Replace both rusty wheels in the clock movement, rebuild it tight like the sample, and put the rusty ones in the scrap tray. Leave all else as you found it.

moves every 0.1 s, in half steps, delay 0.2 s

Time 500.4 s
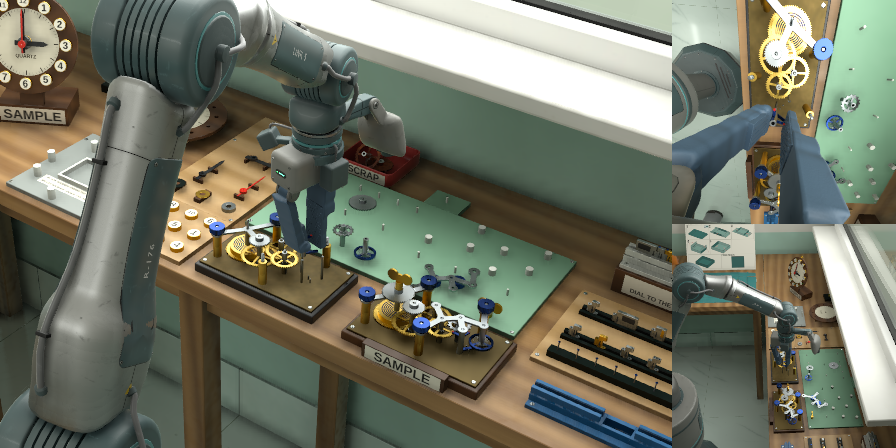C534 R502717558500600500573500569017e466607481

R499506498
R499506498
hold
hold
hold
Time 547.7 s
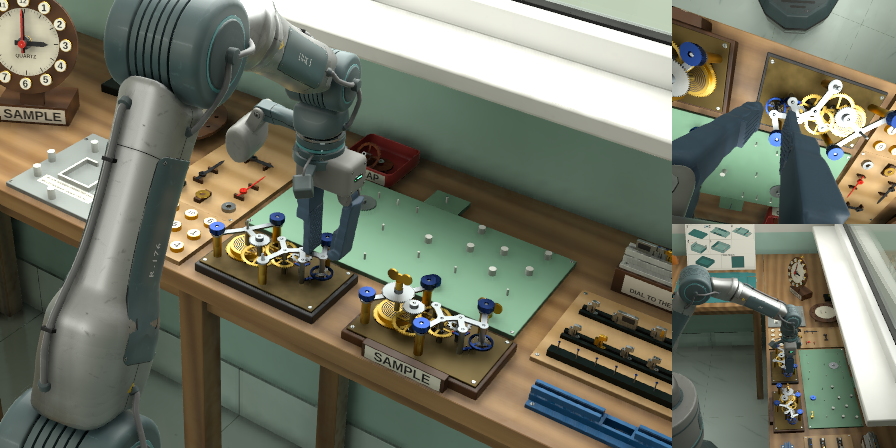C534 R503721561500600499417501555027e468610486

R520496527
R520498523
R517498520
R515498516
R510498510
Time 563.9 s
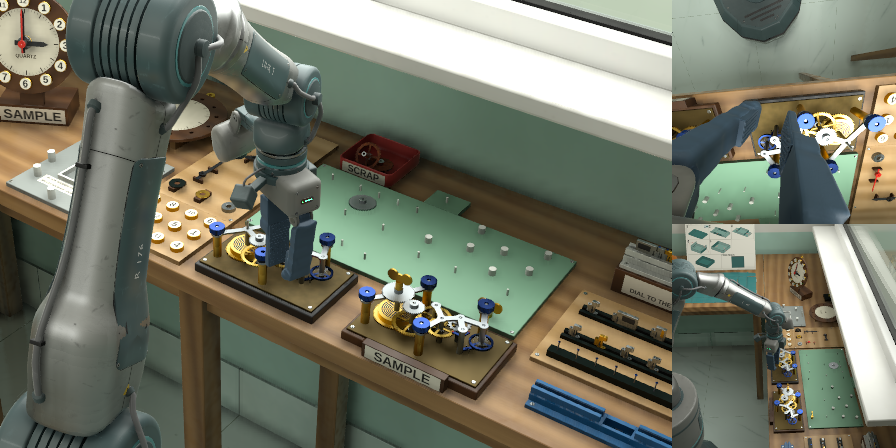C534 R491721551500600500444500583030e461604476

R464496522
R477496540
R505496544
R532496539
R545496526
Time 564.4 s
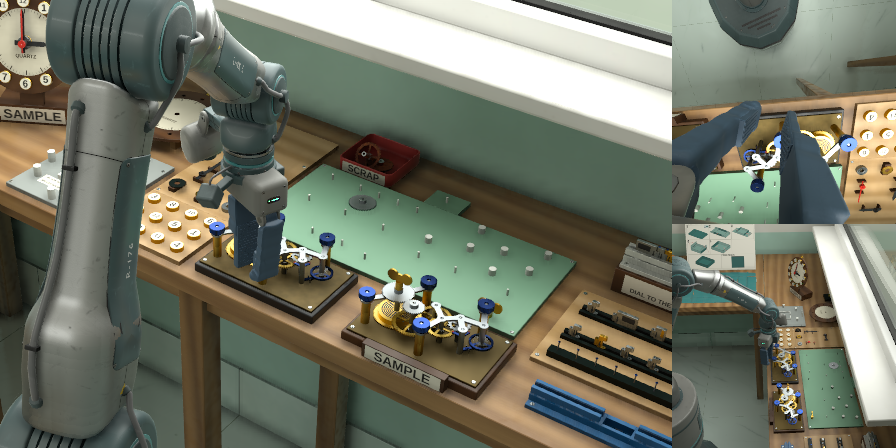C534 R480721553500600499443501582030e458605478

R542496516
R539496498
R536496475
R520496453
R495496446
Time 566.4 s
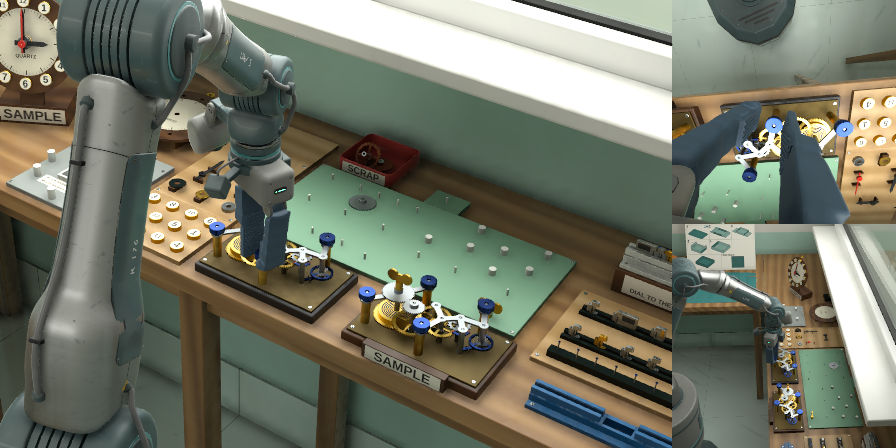C534 R483721557500600499443500582030e459605480

R514498505
R504498502
R498498501
R496498501
hold
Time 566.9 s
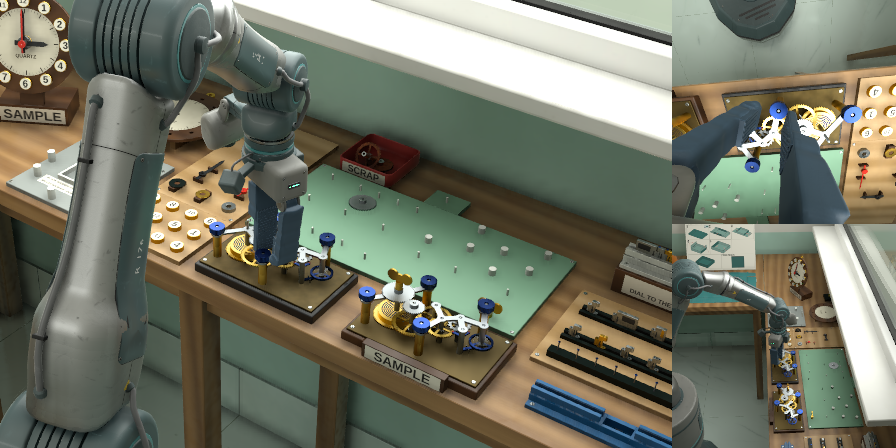C534 R487721559500600500443500582030e461606482

hold
hold
R487500490500472500500
R476502481500444500500
R480502483500432500500
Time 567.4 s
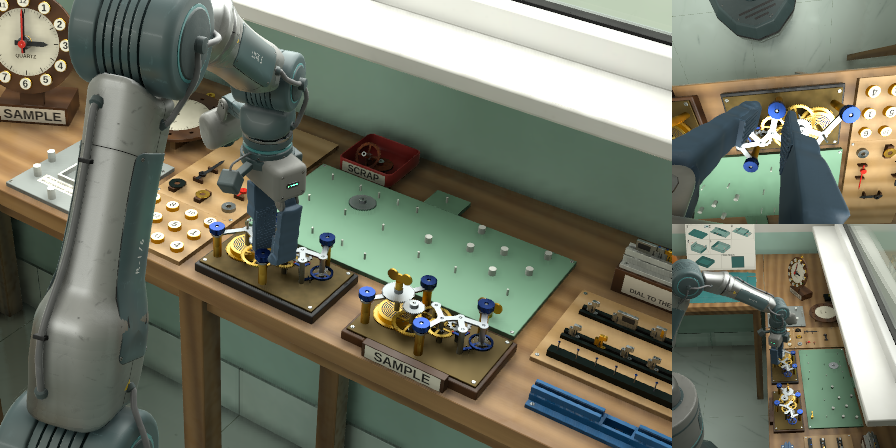C534 R486721559500600500442500581030e461606482

R490502487500432500500
R497504492500432500500
R497504492500434500500
R498504491500434500500
R501504492500438500500
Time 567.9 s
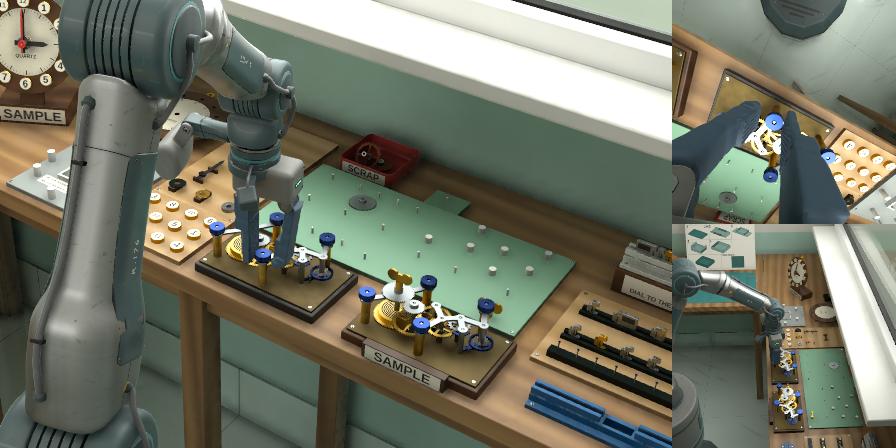C534 R483723556500600500405500531030e459605480

R501500494500460500500
R500498497
hold
hold
R499498498500500500470
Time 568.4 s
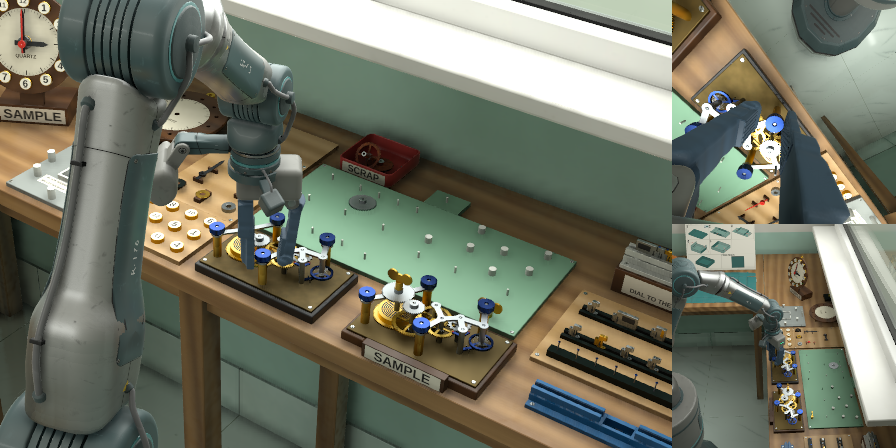C534 R483724555500600500400500495030e459605479

hold
hold
hold
hold
hold
R500500500500516500500
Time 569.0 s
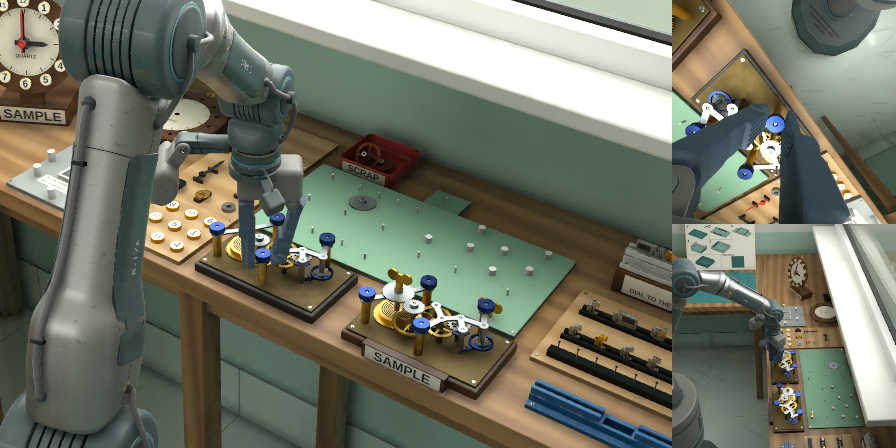C534 R483724555500600500400500495020e459605479

R503498500500542500500
R504498502500560500500
R504498502500566500500
R504498502500568500500
R506498501500568500500
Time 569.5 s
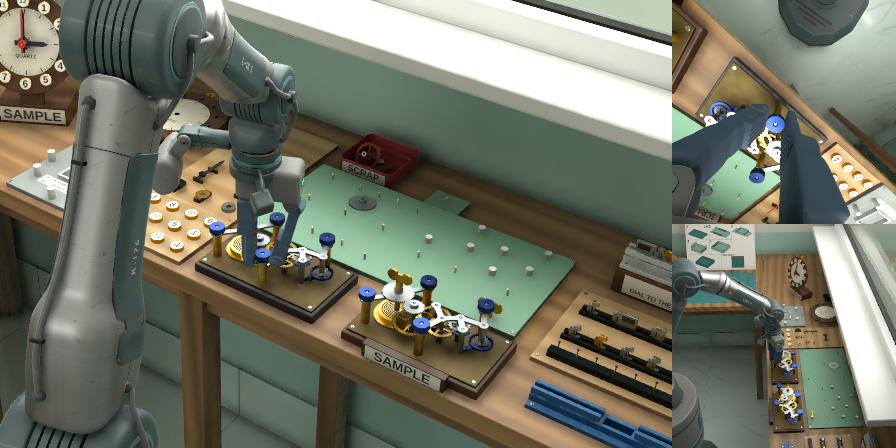C534 R483724556500600500402500520020e459605480

R506498501500568500500
R508498501500570500500
R507498500502554499500
R506498498500528497500
hold
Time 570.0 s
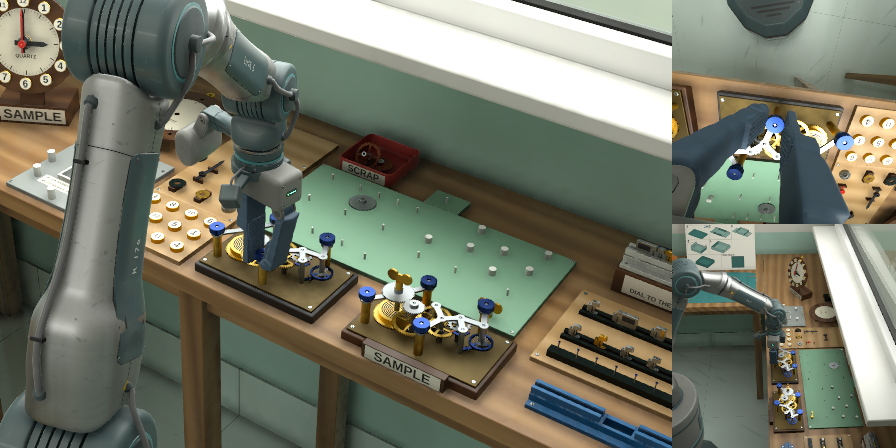C534 R484724557499600500435500576020e460606481

hold
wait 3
R502498496500500500510
R502498496500500500509
hold
hold
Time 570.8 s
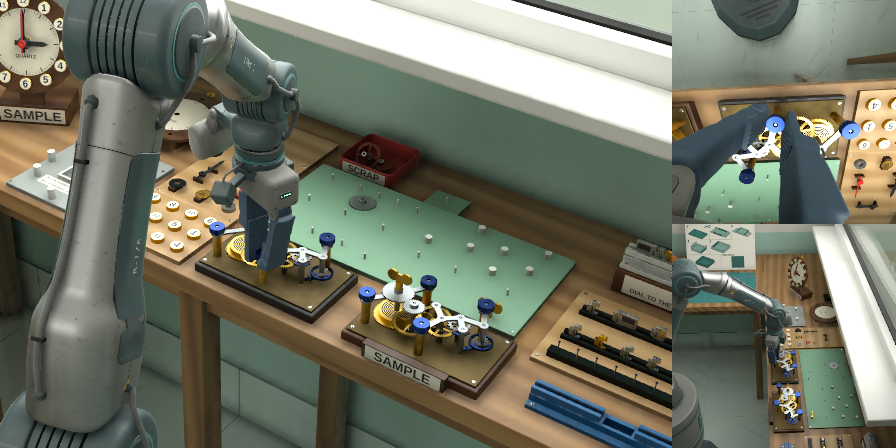C534 R484724557500600500440500580020e460606481

R504498495
hold
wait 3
R498498497500474500500
R495498496500446500500
R494498495499434498500
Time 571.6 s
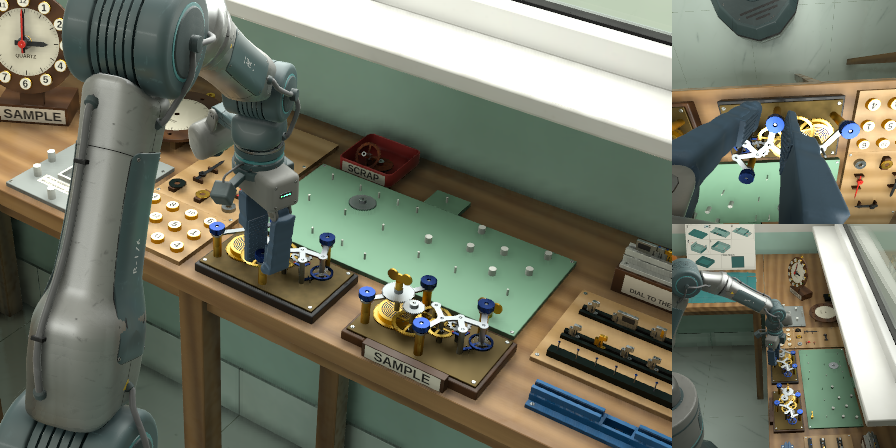C534 R484724557500600500435500576029e460606481

R494498495499434498500
R495498494500434500500
R497498492500436500500
R500498490500436500500
R501498492500440500500
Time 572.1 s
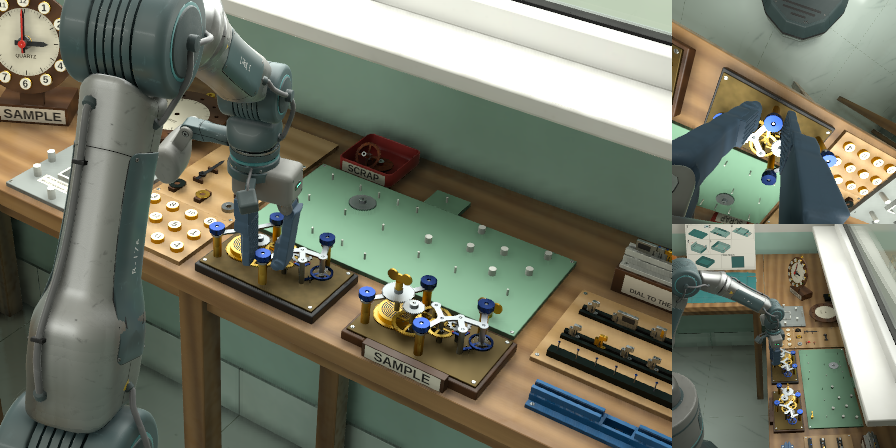C534 R483724556500600500405500530029e459605480

R501498494500462500500
hold
R500498500
hold
R499498498500500500471
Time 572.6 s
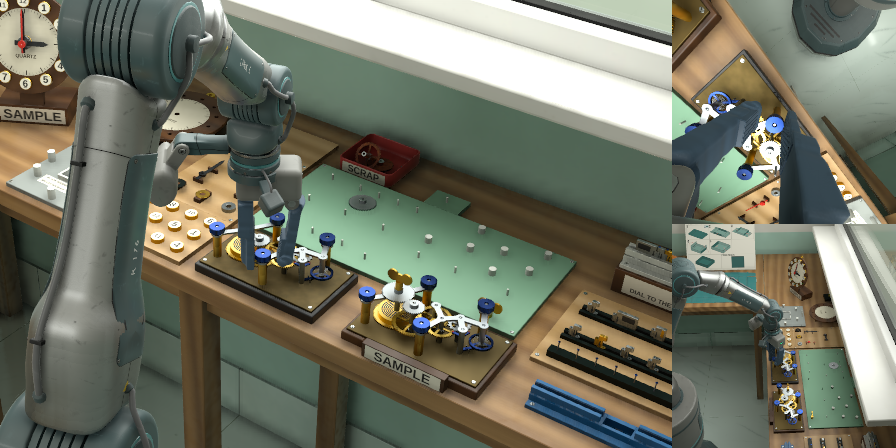C534 R483724555500600500400500495029e459605479

hold
hold
hold
R499498498500506500500
R501498502500528500500
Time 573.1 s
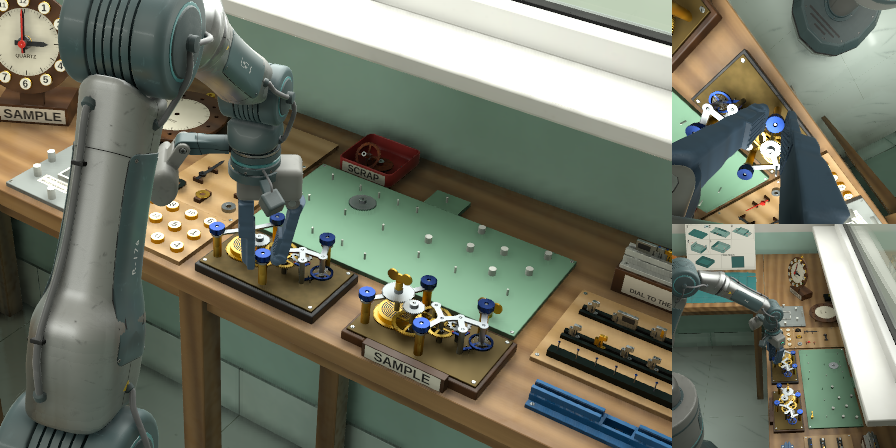C534 R483724555500600500400500495020e459605479

R504498502500552500500
R505498504500566500500
R505498504500568500500
R507498502500568500500
R506498501502568499500
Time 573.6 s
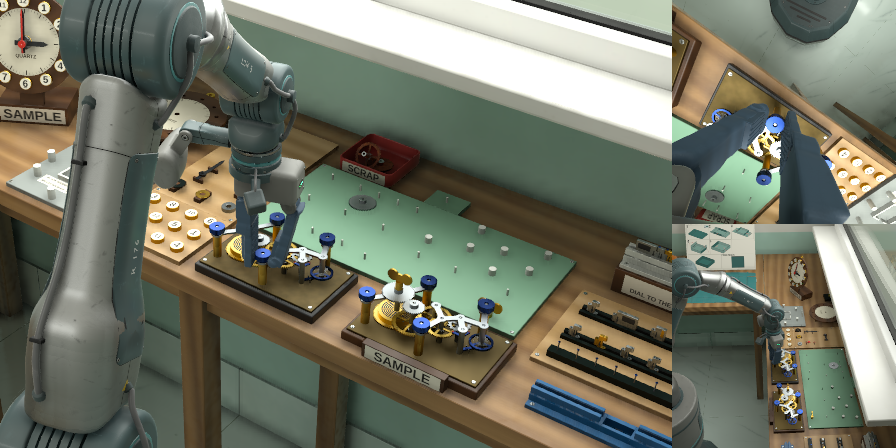C534 R483724556500600499405500532021e459605480

R506498501502568499500
R507498500500564500500
R507498500500542500500
hold
hold
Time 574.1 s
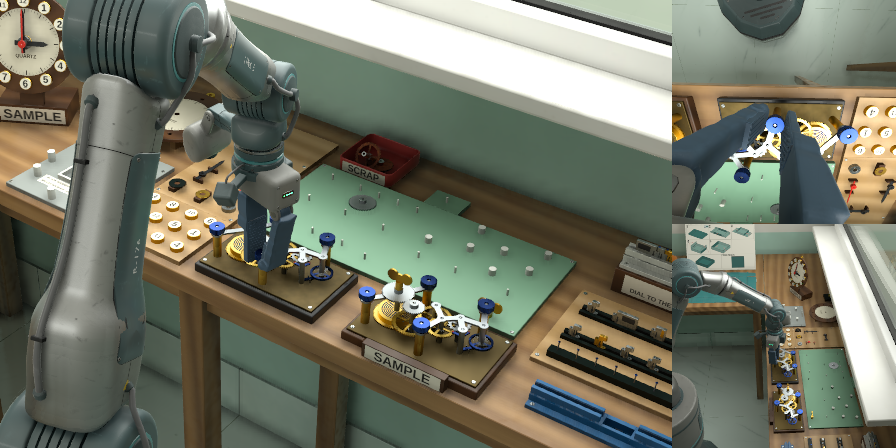C534 R484724557499600499438500578020e460606481

hold
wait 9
R504498495500500500510
R504498495500500500509
hold
hold
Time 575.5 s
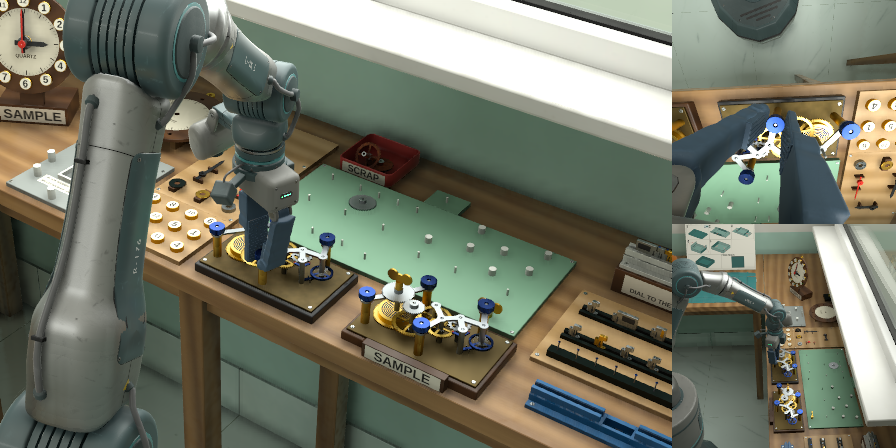C534 R484724557499600500440500580030e460606481

R504498495
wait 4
R499498496499474498500
R495498496499446498500
R492498496500434500500
R494496495502434499500
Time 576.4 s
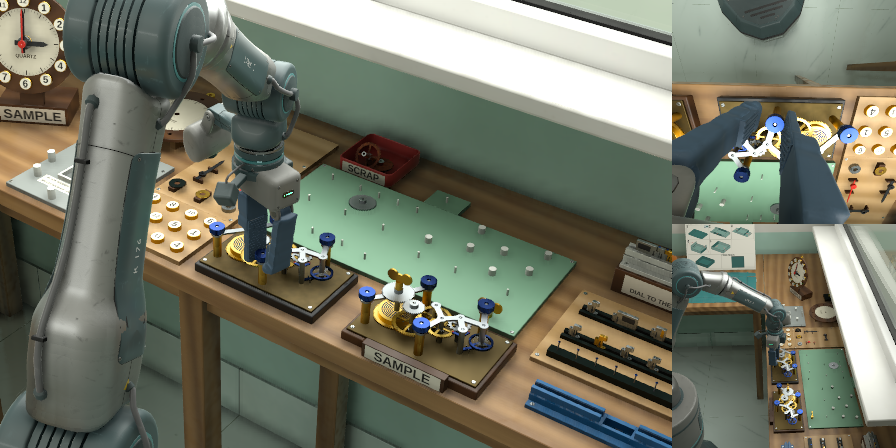C534 R484724557500600499430501572029e460606481

R497498492500434500500
R498498491500436500500
R501498492500436500500
R501498492500440500500
R501498494500462500500
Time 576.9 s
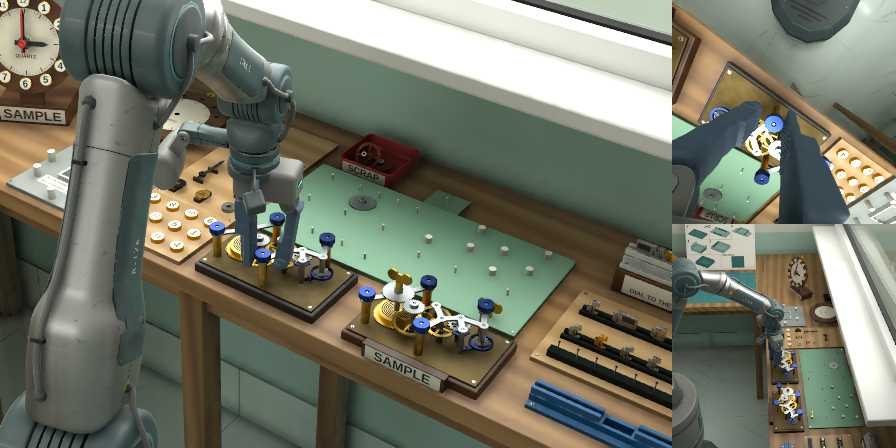C534 R483724556500600500402500519029e459605480

hold
hold
hold
R499498498500500500471
hold
hold
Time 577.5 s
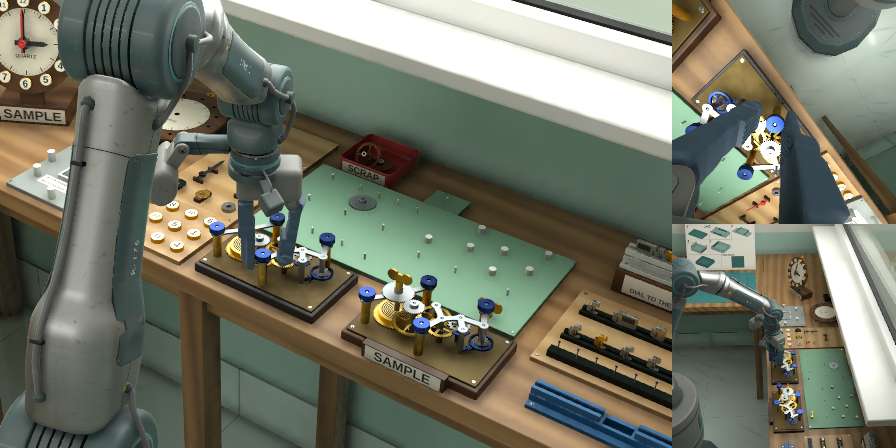C534 R483724555500600500400500496029e459605479

hold
hold
hold
R500498500500514500500
R501498502500540500500
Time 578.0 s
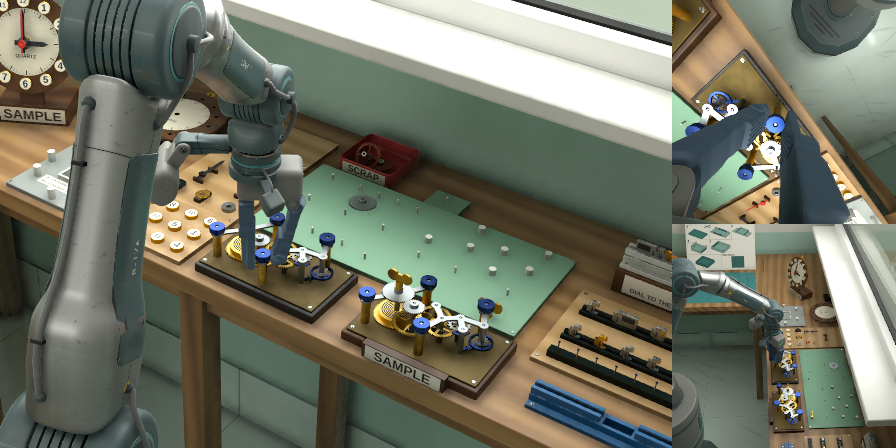C534 R483724555500600500400500495020e459605479

R505498504500562500500
R505498504500568500500
R507498502500568500500
R506498501500568500500
R506498501502568499500
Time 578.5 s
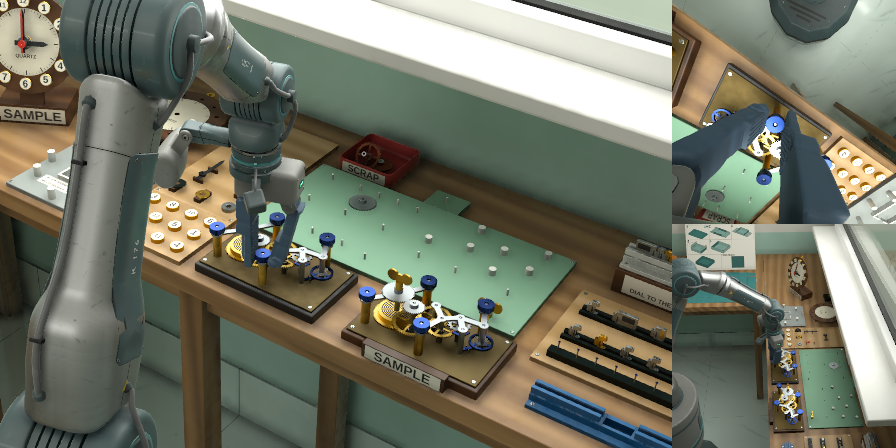C534 R483724556500600499407500538020e460606481

R508498501502568499500
R507498500500554500500
hold
R504498495500508500500
hold
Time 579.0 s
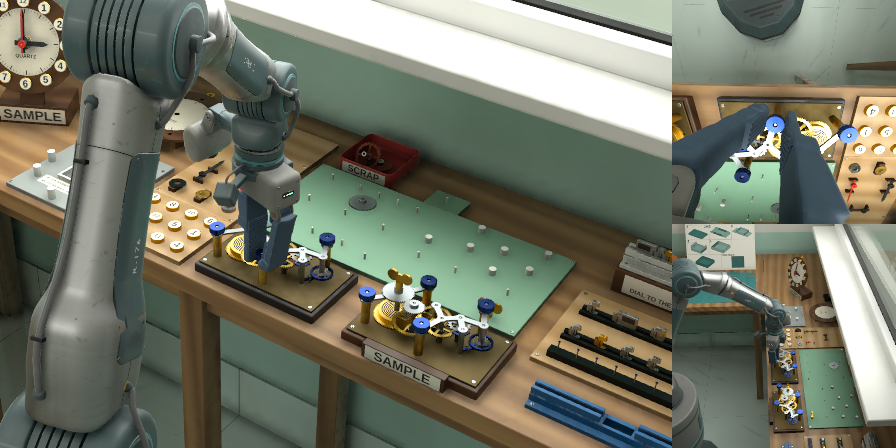C534 R484724557500600500438500578020e460606481

hold
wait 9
R502498496499500498510
R502498496499500498509
hold
hold
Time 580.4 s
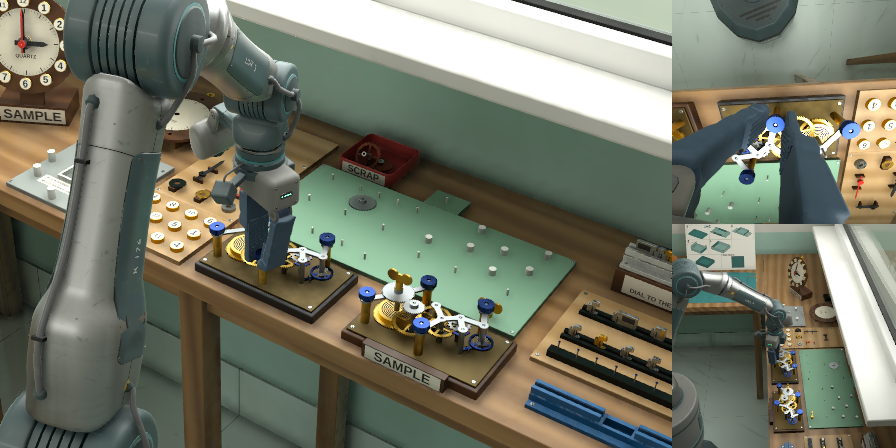C534 R484724557500600500441500580020e460606481

hold
hold
R504498495
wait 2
R498498497500472500500
R493498498500444500500
R494498495500434500500
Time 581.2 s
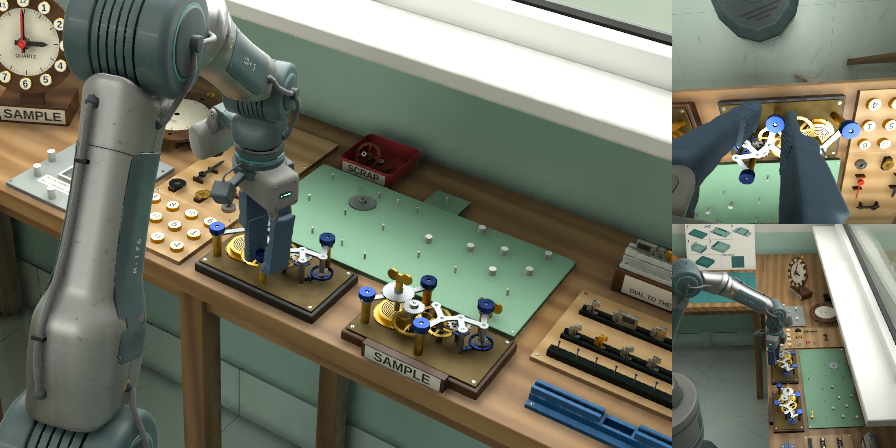C534 R484724557500600499435500576029e460606481

R495498494502434499500
R497498492500434500500
R496496491500436500500
R498498491500436500500
R501498492500440500500
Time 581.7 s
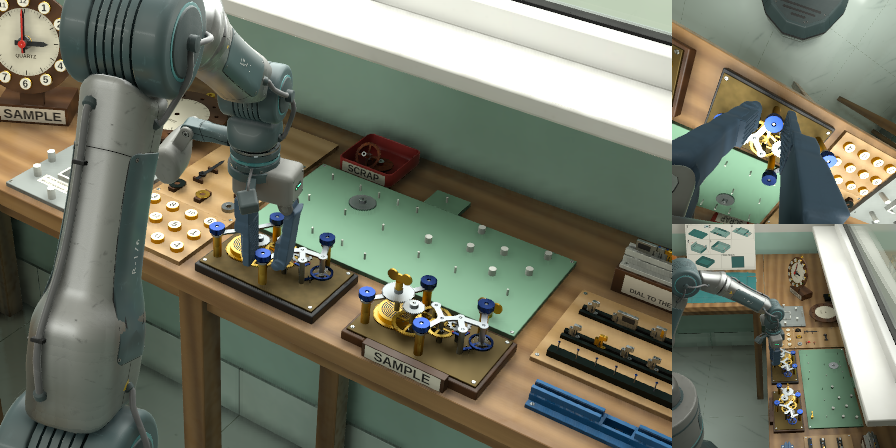C534 R483724556500600500405500530029e459605480

R502498496500462500500
hold
hold
hold
R499498498500500500471
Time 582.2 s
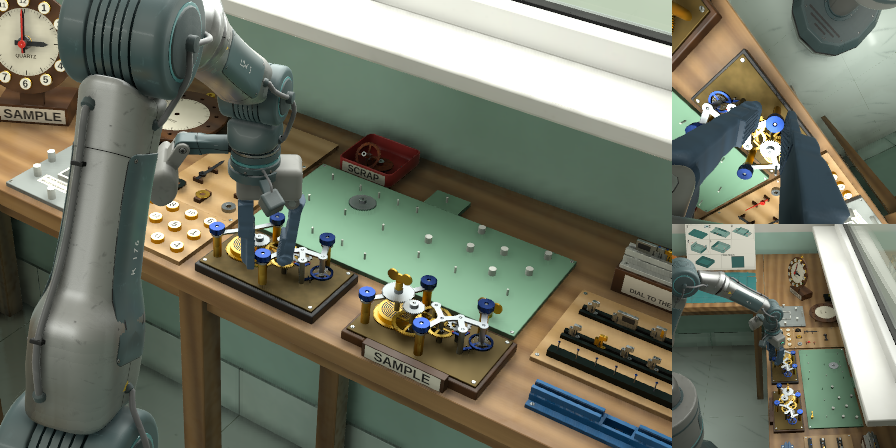C534 R483724555500600500400500495029e459605479

hold
hold
hold
R499498498500506500500
R502498499500528500500
R504498502500552500500
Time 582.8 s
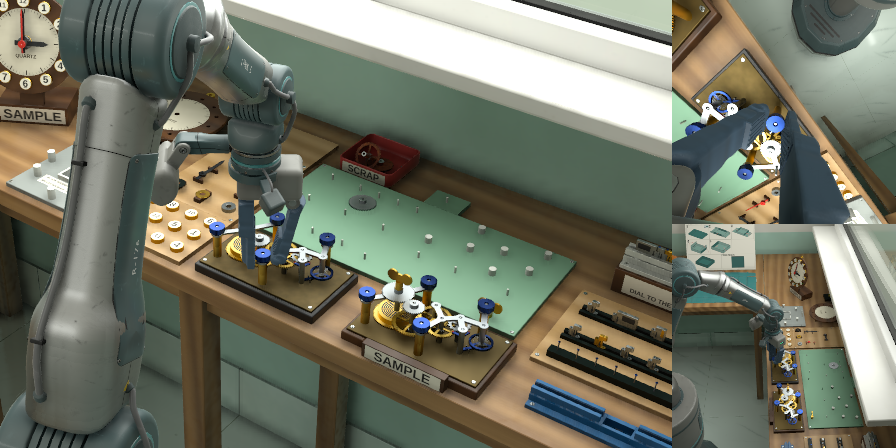C534 R483724555500600500400500496020e459605479

R505498504500566500500
R505498504500568500500
R507498502500568500500
R506498501502568499500
R506498501502568499500
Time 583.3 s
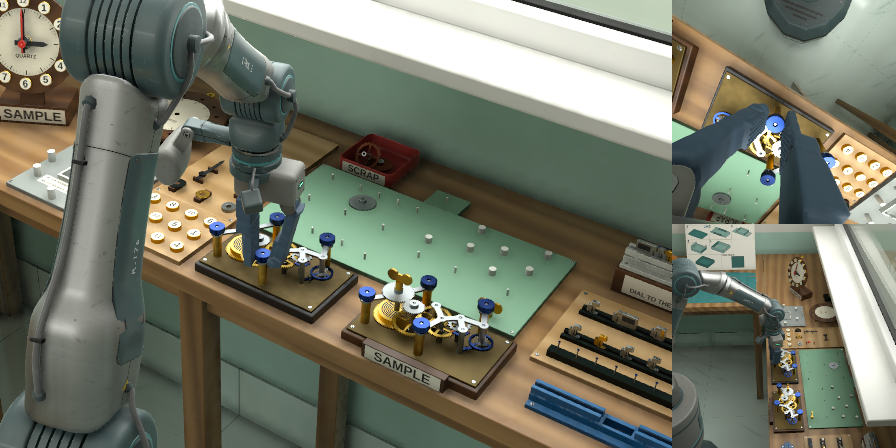C534 R483724556500600499407500538020e460606480

R507498500500564500500
R506498498500542500500
hold
hold
hold
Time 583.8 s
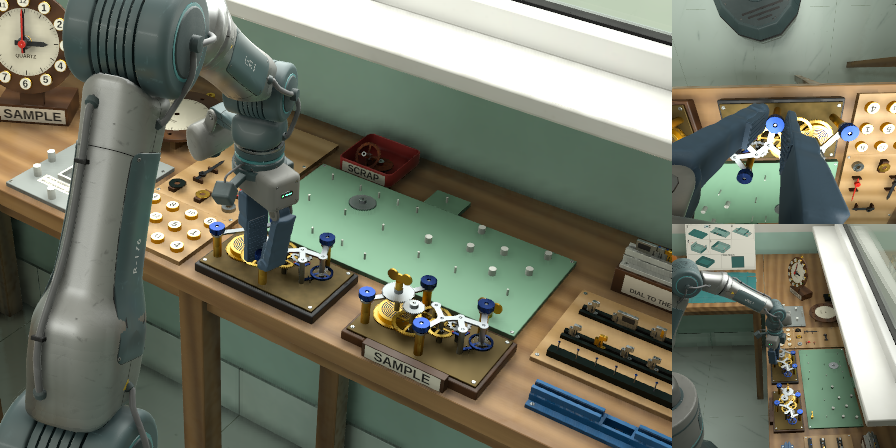C534 R484724557499600500439500579020e460606481

R505498496499500498510
R505498496499500498509
hold
hold
hold
R504498495
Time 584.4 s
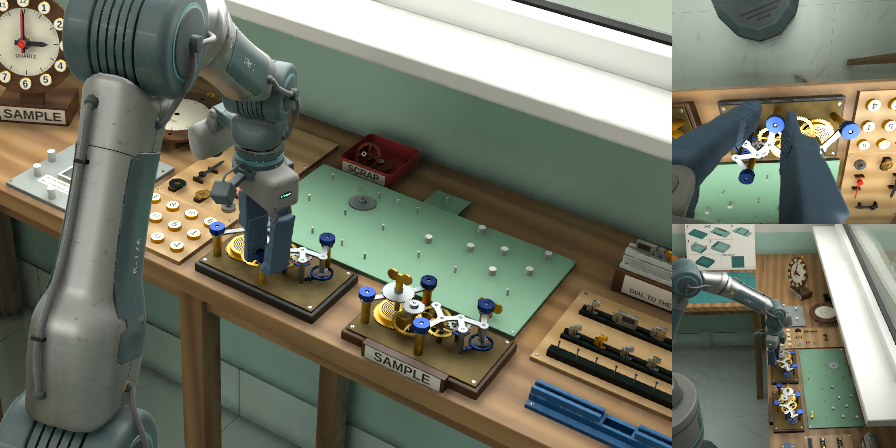C534 R484724557500600500440500580029e460606481

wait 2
R502490499
R498482501
R498472501
R500468503502500499471
R511470514504496499500
R523476530506490498500
